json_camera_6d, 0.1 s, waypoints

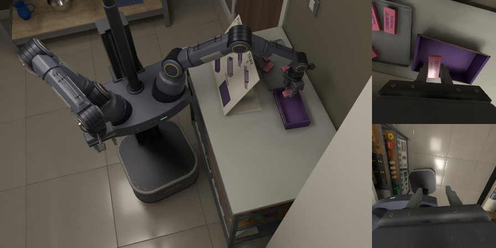R -320 87 1440, 6 51 86, -90 40 -17, 60. L 507 -157 1745, 6 50 86, 34 80 -49, 29. Base. Camera 1545, -6 -51 -86
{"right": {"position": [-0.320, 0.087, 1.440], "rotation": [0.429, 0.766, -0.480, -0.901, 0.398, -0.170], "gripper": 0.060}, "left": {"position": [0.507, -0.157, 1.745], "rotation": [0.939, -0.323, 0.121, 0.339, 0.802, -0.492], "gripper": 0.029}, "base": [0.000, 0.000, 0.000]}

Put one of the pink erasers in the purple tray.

{"right": {"position": [-0.320, 0.088, 1.440], "rotation": [0.427, 0.763, -0.486, -0.902, 0.396, -0.171], "gripper": 0.060}, "left": {"position": [0.527, -0.076, 1.704], "rotation": [0.979, -0.199, 0.041, 0.192, 0.840, -0.508], "gripper": 0.018}, "base": [0.000, 0.000, -0.001]}
